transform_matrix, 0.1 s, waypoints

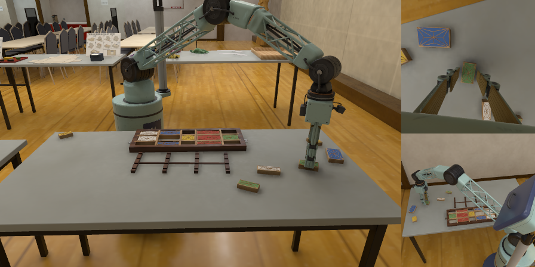R 1033 91 44, 0 0 -100, 42 -91 0, 58. Base. Camera 1429 -899 585, -65 64 -41, 71 71 0
matrix: 0.909 0.417 0.000 1.033 0.417 -0.909 0.004 0.091 0.001 -0.004 -1.000 0.044; gripper: 0.058
base: 0.000 0.000 0.000

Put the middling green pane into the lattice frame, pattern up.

matrix: 0.909 0.417 0.001 1.033 0.417 -0.909 0.004 0.091 0.002 -0.003 -1.000 0.038
